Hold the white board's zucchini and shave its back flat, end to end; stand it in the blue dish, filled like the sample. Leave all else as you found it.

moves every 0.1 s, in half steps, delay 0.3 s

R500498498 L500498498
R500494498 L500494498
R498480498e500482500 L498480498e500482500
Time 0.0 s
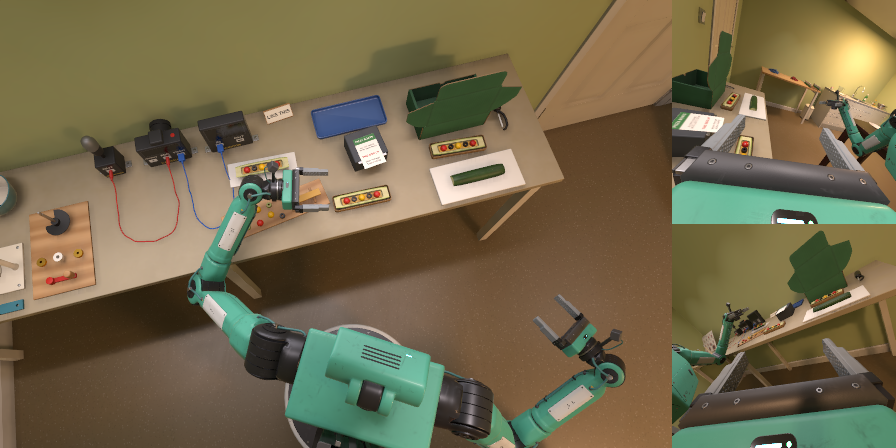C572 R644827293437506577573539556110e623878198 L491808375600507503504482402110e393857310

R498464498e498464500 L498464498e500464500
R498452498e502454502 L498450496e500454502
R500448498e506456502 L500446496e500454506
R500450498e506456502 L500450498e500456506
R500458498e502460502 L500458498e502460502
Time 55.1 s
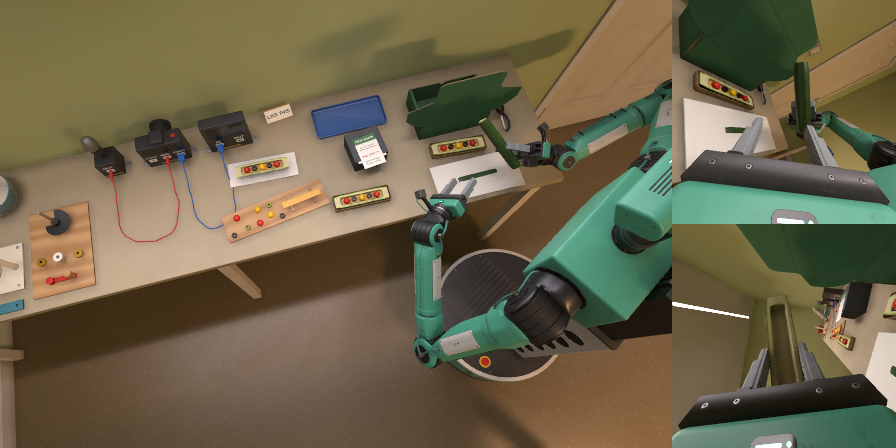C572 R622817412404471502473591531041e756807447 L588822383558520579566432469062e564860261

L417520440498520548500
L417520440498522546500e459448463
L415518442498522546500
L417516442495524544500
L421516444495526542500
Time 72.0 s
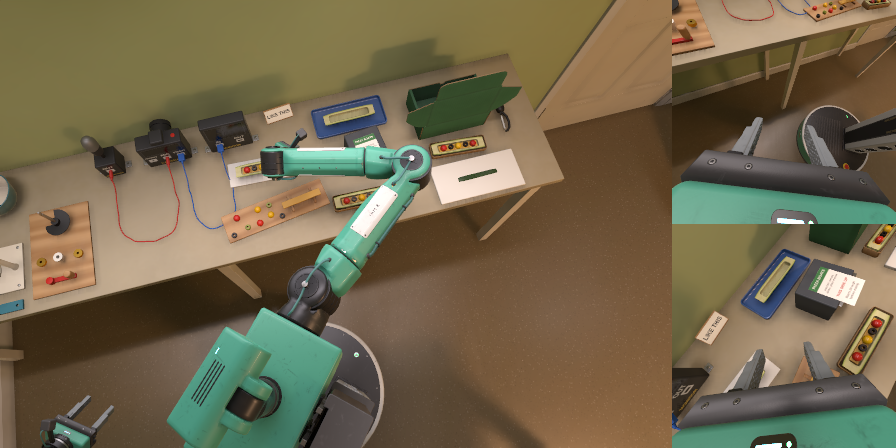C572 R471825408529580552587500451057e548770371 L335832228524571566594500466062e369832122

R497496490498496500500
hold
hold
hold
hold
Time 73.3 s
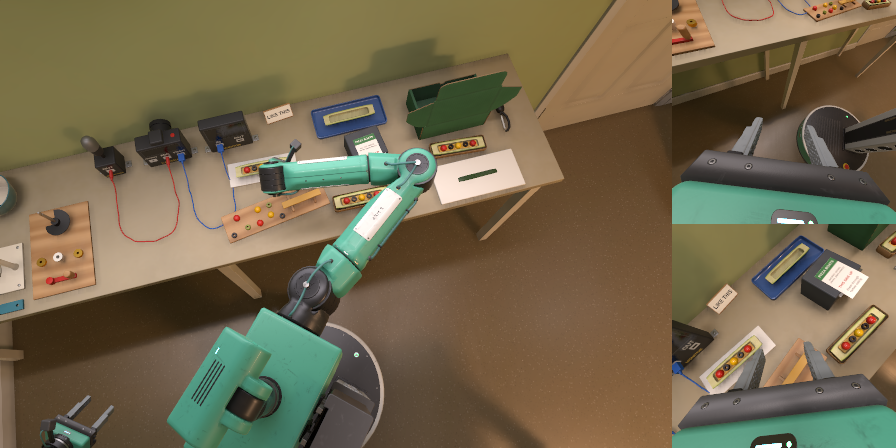C572 R468821399522582553592500462057e549770370 L335832228524571566594500466062e369832122

B498476469
B497468459
B495461450
B494455441
B493451435
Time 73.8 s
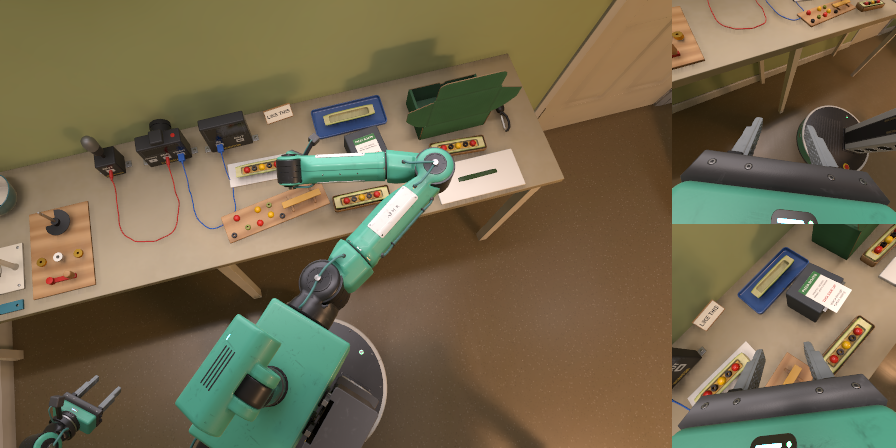C572 R489821407527582551589500454057e567770370 L341832249530570564590500457062e365832140

B493447430
B492443425
B492441422
B491440421
B492441423
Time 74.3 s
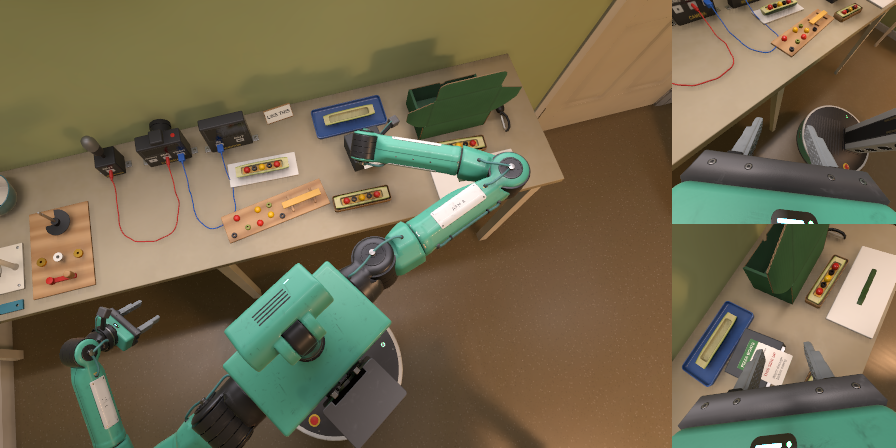C572 R551821418539582542574500433057e617770363 L367832303546571554577500436062e364832191

B492442424
B492445428
B493449433
B494454439
B495460446
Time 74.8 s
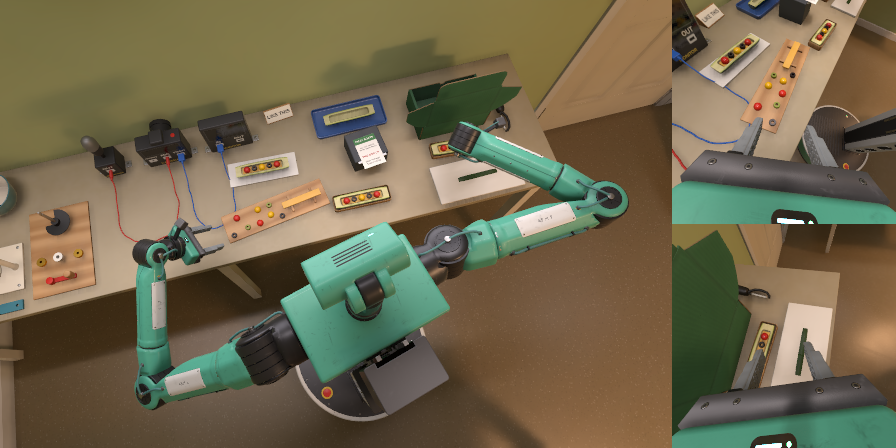C572 R623822412549582529552500414057e670770340 L415832355559571539555500416062e378831248

B496466456
B497474466
B498482476
B499490487
hold
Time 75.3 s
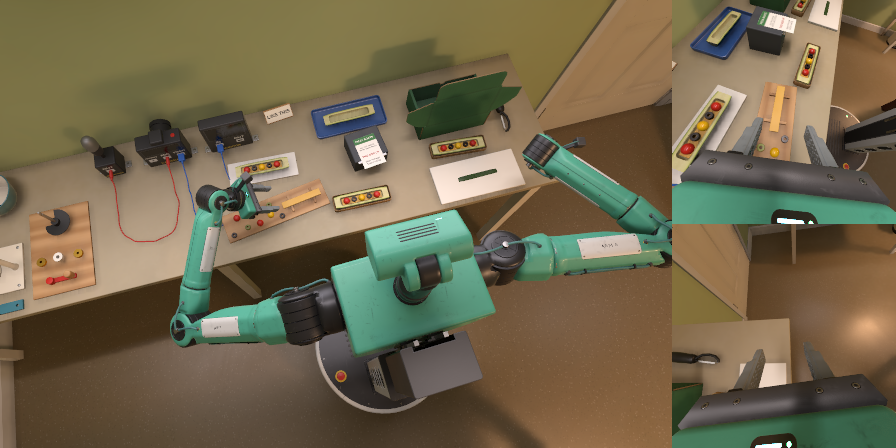C572 R668822397553582520534500406057e700770317 L452832380565571527538500407062e396831282

hold
hold
hold
hold
L498514500500500500471
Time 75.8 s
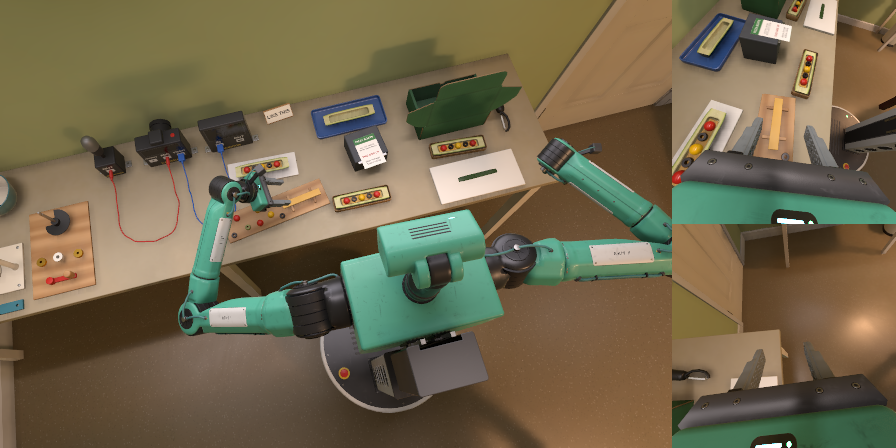C572 R672821394554582518532500405057e703770314 L456832382566571525536500407062e399832286

L492534501500498500500
L488560503500496500500
L486576505500496500500
L490558503500496500500
L494528500
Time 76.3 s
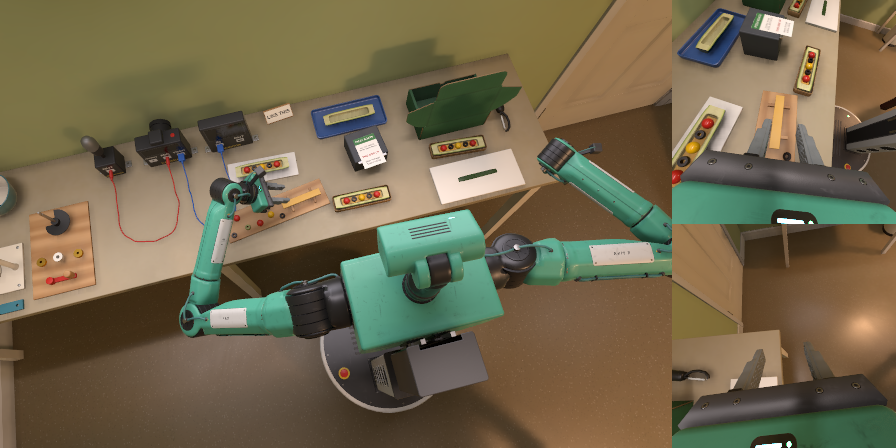C572 R673821394554582518532500405057e703770314 L455840383566571526537500407033e400833283

L498508498
L500502498
hold
hold
L504500500
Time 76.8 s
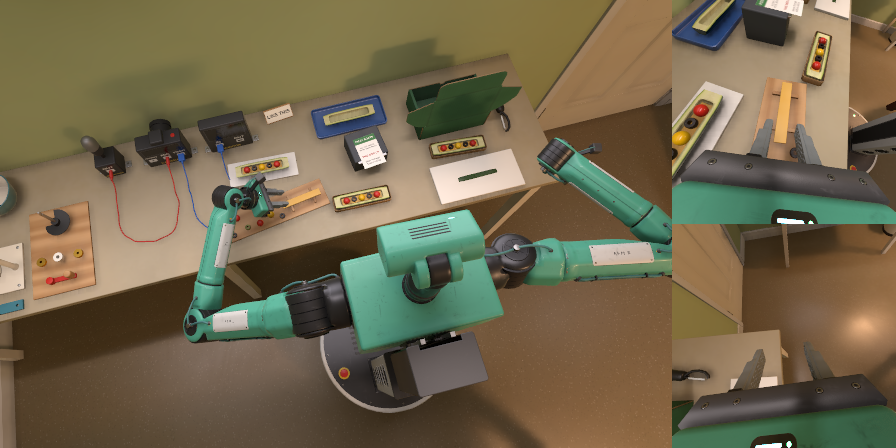C572 R673821394554582518532500405057e703770314 L454848383565571527539500408033e401836281

L510506501
L521516506
L531526512500498500500
L531536512
L525540508
L512534503
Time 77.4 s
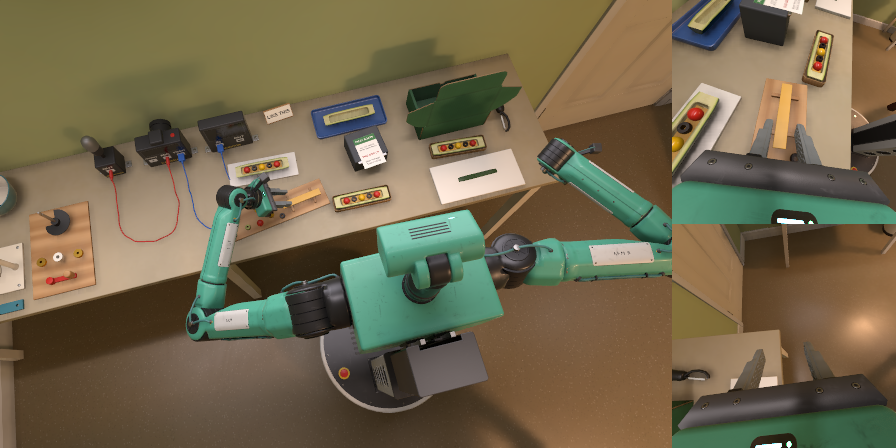C572 R673821394554582518532500405057e703770314 L458852385565571527539500408033e403838283

L504524500e514516497
L500514498500498500500
L500506498
hold
hold
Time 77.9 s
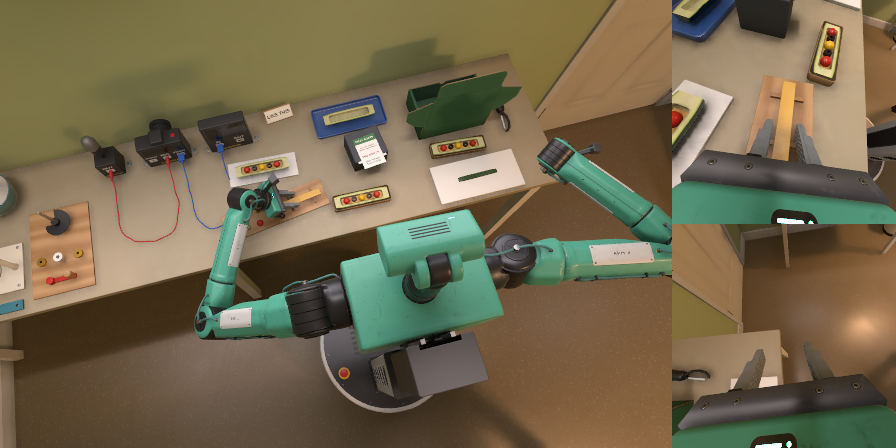C572 R673821394554582518532500405057e703770314 L461860387565571528540500408033e407843283

L500498498500500500497
hold
L500498498500500500497
hold
L500498498502500500497
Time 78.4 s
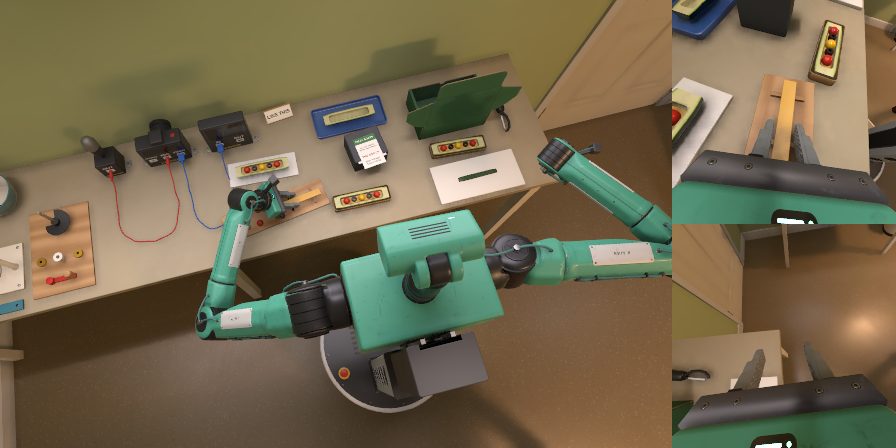C572 R673821394554582518532500405057e703770314 L462860387565571528540500408030e407843282

hold
L498498498500500500497
hold
L500498498500500500497
hold
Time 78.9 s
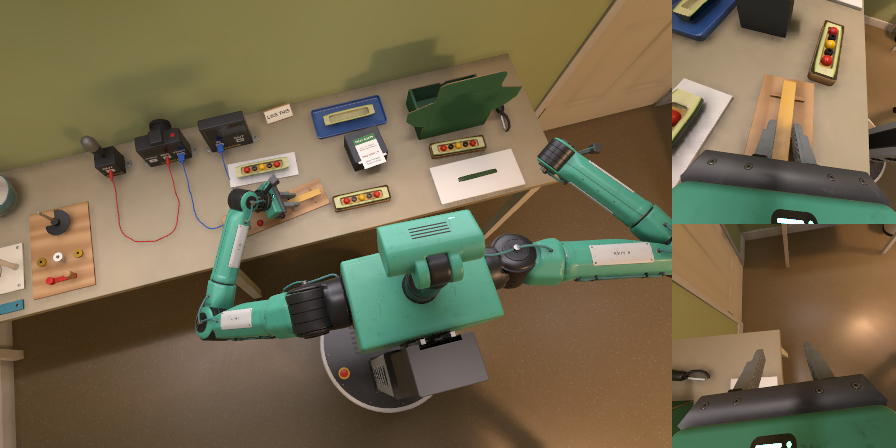C572 R673821394554582518532500405057e703770314 L461860387565571528540500408023e407843282

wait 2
L500490498500500500497
L500478498
L498458500
L498442502
L499440514500502502500
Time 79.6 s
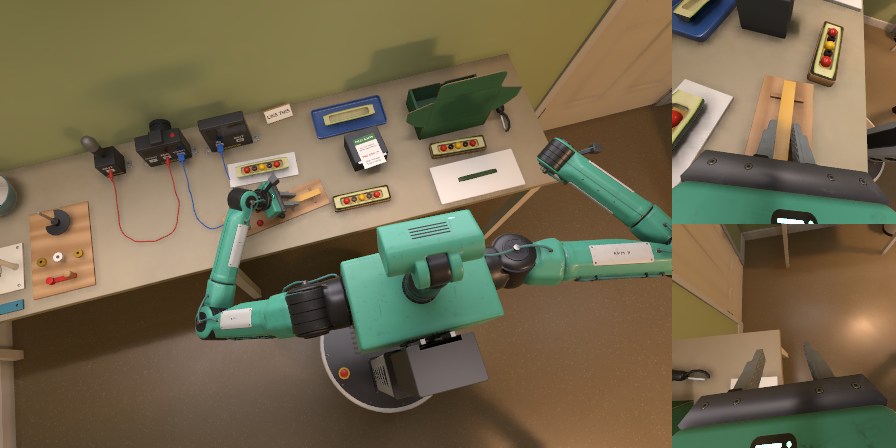C572 R673821394554582518532500405057e703770314 L462858387565571528540500408022e407842283

L498444530
L500442552500502502500
L501438570502504504500
L502438584503504508500e517484613
L507444588501504508500e523480619
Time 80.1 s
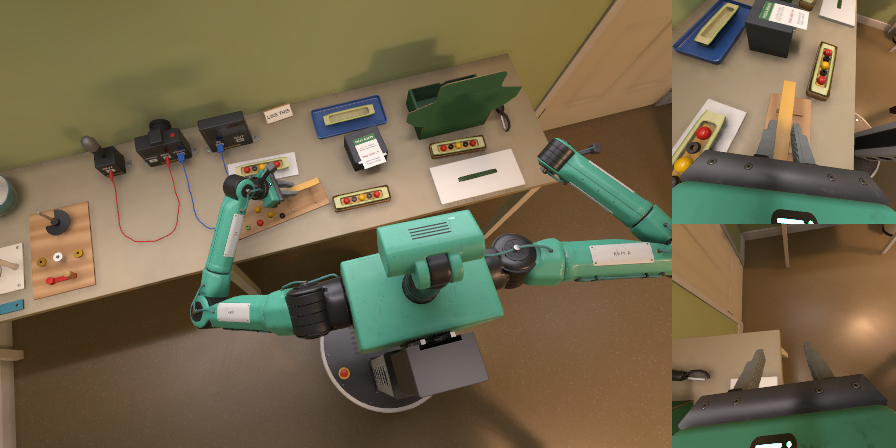C572 R673821394554582518532500405057e703770314 L461843394564572527539500408022e404838295

L515452593501504508500e529474616
L522462599501504508500e537470613
L528478600503502508500e544474603
L534492602504502506500e549476594
L536504604504500500500e555480584
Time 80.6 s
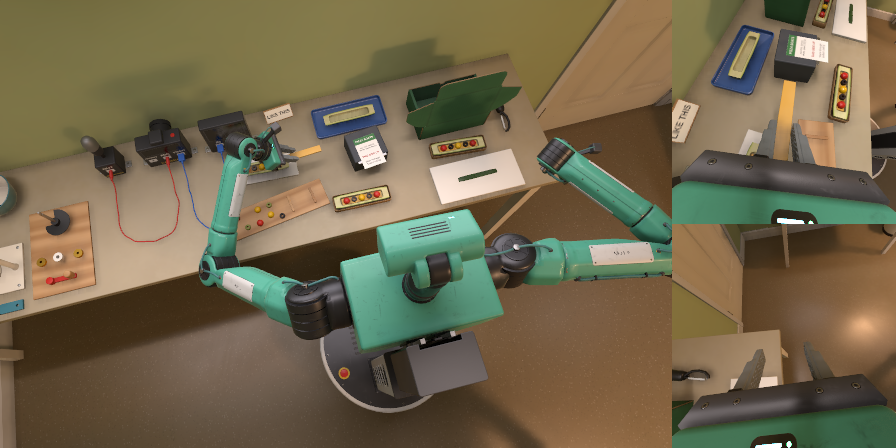C572 R673821394554582518532500405057e703770314 L465829419560576525535503406022e411832327

L538512599504500496500e560484576
L545528591502502494500
L554540580500504494500
L561554567498506496500
L565562557496506500500
